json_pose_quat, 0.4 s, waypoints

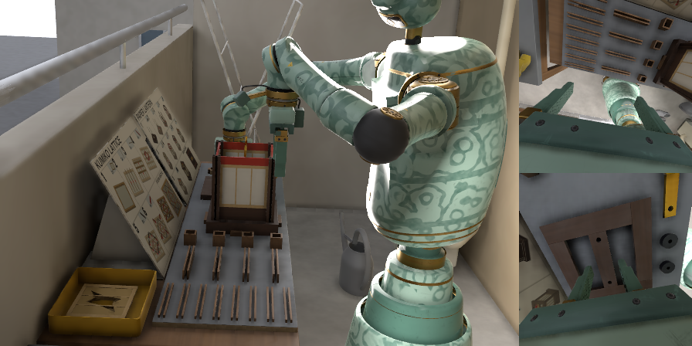R 527 -267 816, 0 0 -100, -100 -4 0, 46. L 392 298 1044, 0 0 -100, 5 -100 0, 110. Base. Camera 397 1537 1415, 3 -95 -31, -100 -4 4
{"right": {"position": [0.527, -0.267, 0.816], "rotation": [0.002, -0.721, 0.693, 0.001], "gripper": 0.046}, "left": {"position": [0.392, 0.298, 1.044], "rotation": [0.002, 1.000, 0.025, -0.001], "gripper": 0.110}, "base": [0.000, 0.000, 0.000]}

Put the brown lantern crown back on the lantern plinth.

{"right": {"position": [0.527, -0.267, 0.793], "rotation": [0.001, -0.721, 0.693, -0.003]}}
